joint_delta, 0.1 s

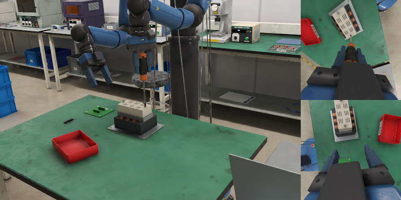R joints 19 5 103 32 -96 -82, 514 -236 163, 32 46 -83, 92 -37 15, 76. L joints -27 40 71 -1 -110 -125, 594 -36 244, 2 2 -100, -48 88 0, 31. Torso joints 830. Base. Camera 1668 281 560, -90 -25 -36, -25 97 -5

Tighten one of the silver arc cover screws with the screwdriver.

R500500501500500500500 L500498509501495380469 B500500500
